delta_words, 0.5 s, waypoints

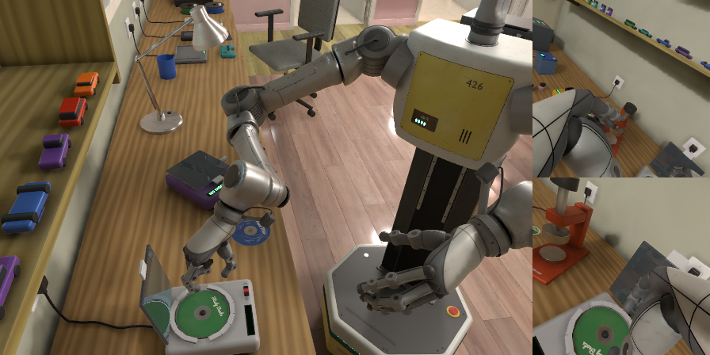R -110 710 518, 4 99 -15, -83 -5 -56, 32, tips 14 17 124, 16 85 125, 7 47 80, -11 43 71. L 177 487 397, -79 48 38, 41 -4 91, 104, tips 9 10 133, 25 -112 135, 7 -113 135, -11 -113 131. Camera 1600, 1 63 78, 100 -1 0

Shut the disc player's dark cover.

R left 49 up 68 near 10 tipnear 15 cw 5 tipleft 13 open 3t499497503i500502503m500500500r500500500 L right 0 tipaway 0
